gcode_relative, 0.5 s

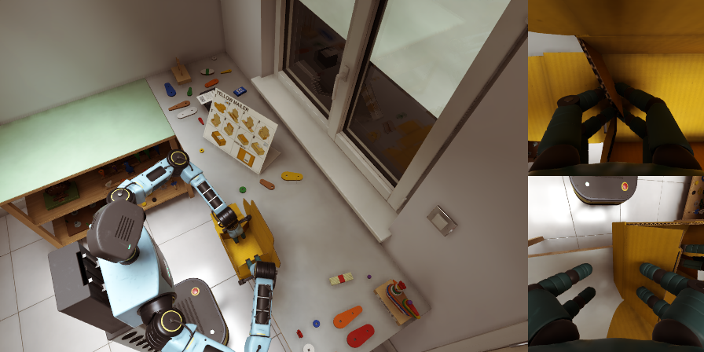R 419 -137 858, 1 29 -96, 3 96 29, 56, tips 18 -36 119, 19 36 118, -19 36 119, -19 -36 119. L 440 94 768, 17 0 -98, -4 -100 -1, 0, tips 20 5 130, 19 -10 128, -19 -8 128, -19 7 128. Base. Camera 240 -523 2197, 27 49 -83, 88 -48 0

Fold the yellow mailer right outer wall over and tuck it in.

T1 G91 G1 X1.2 Y35.3 Z-33.1 A0.2 B0.3 C-0.1 S56.7
T1 M100 (index) 0.0 -0.3 1.1
T1 M100 (middle) 0.0 1.7 -1.1
